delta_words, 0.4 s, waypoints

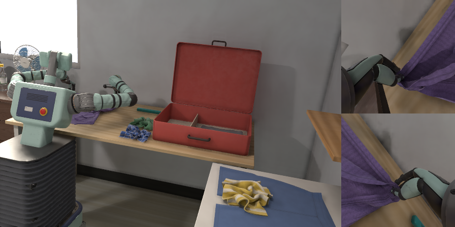R -358 669 2302, 1 100 5, 8 -5 100, 0, tips 17 36 103, 20 49 105, 2 46 105. L -727 669 2399, 1 100 5, -43 5 -90, 0, tips 14 -38 102, 17 -44 105, 4 -42 103. Base. Camera 748, 2 31 95, 100 -8 0

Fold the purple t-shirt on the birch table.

R right 7 down 14 away 36 tipaway 2 tipright 1t499523488i496480491m501492496 L right 6 down 13 away 35 tipaway 3 ccw 1 tipright 1t502479489i500518491m500505497 B500500500
